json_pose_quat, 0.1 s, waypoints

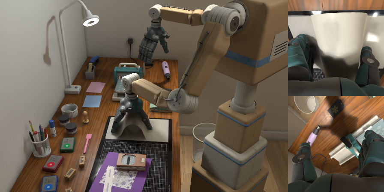R 643 33 231, 0 0 -100, 0 100 0, 156, tips 0 -96 181, 43 93 184, 14 93 184, -14 93 184, -43 93 184. L 368 446 30, 1 0 -100, -70 -71 -1, 156, tips 0 95 181, 43 -93 184, 14 -93 184, -14 -93 184, -43 -93 184. Camera -663 1232 1017, 65 -55 -53, -65 -76 0
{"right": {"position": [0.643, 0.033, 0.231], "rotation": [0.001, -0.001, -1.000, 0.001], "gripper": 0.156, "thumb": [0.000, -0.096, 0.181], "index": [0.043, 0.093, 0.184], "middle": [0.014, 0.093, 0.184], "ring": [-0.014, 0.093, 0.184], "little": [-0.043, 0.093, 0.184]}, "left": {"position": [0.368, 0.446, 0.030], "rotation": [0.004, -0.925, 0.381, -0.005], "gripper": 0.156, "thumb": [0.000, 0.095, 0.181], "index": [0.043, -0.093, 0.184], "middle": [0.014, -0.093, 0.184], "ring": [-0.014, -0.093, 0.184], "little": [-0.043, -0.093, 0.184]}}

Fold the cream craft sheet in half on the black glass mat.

{"right": {"rotation": [0.001, 0.000, -1.000, 0.001]}, "left": {"position": [0.382, 0.460, 0.028], "rotation": [0.014, -0.925, 0.381, -0.009], "gripper": 0.148, "thumb": [0.000, 0.088, 0.184], "index": [0.043, -0.093, 0.183], "middle": [0.014, -0.093, 0.183], "ring": [-0.014, -0.093, 0.183], "little": [-0.043, -0.093, 0.183]}}
